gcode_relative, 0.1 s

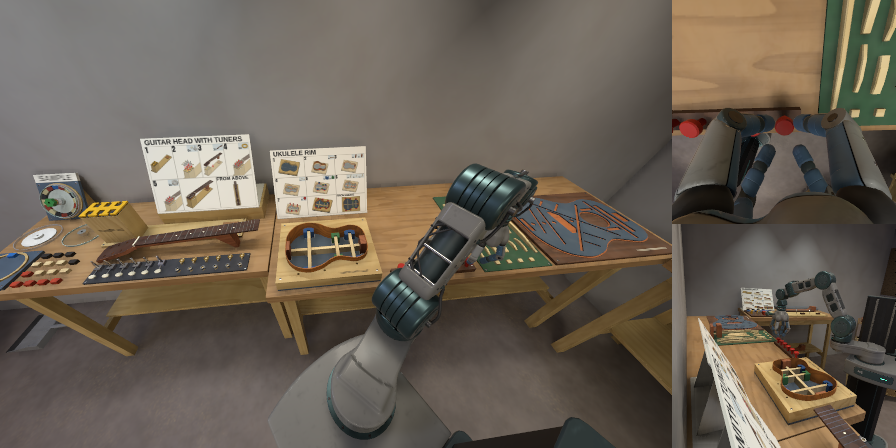R 111 -569 83, 0 0 -100, -98 -21 0, 42, tips 0 -30 157, 30 0 158, 0 31 157, -30 0 158. Base. Head -37 43. Camera 6 112 694, 58 -44 -68, -61 -80 0

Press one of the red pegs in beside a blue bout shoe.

G91 G1 X0.6 Y0.0 Z-7.7 A0.0 B0.0 C0.0 S41.6
